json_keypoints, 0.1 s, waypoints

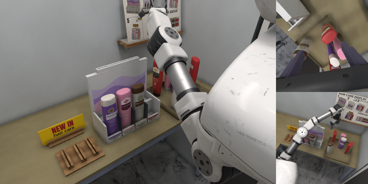R 751 -420 352, 0 -1 -100, 81 -59 0, 84. Base. Camera 181 352 701, 56 -61 -57, -74 -68 0
{"arm": {"points": [751.5, -419.3, 472.1, 709.2, -389.7, 351.9, 793.5, -451.0, 352.3]}, "base": [0.0, 0.0, 0.000]}

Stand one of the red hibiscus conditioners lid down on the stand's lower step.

{"arm": {"points": [757.2, -441.2, 442.1, 706.4, -431.8, 321.9, 808.6, -451.9, 322.3]}}
